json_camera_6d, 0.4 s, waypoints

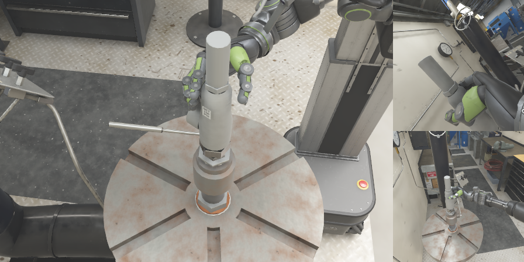R 32 -56 619, -3 88 -47, -100 -2 3, 60, tips 16 11 113, 25 87 113, 6 89 114, -11 89 112, -28 89 95. Camera 868, -2 -56 -83
{"arm": {"position": [0.032, -0.056, 0.619], "rotation": [-0.021, -0.473, -0.881, -0.999, -0.020, 0.034], "gripper": 0.060, "thumb": [0.016, 0.011, 0.113], "index": [0.025, 0.087, 0.113], "middle": [0.006, 0.089, 0.114], "ring": [-0.011, 0.089, 0.112], "little": [-0.028, 0.089, 0.095]}}

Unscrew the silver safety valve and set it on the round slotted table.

{"arm": {"position": [0.032, -0.055, 0.618], "rotation": [-0.024, -0.473, -0.881, -0.999, -0.021, 0.038], "gripper": 0.058, "thumb": [0.016, 0.014, 0.113], "index": [0.025, 0.085, 0.113], "middle": [0.006, 0.086, 0.114], "ring": [-0.011, 0.088, 0.111], "little": [-0.028, 0.088, 0.095]}}
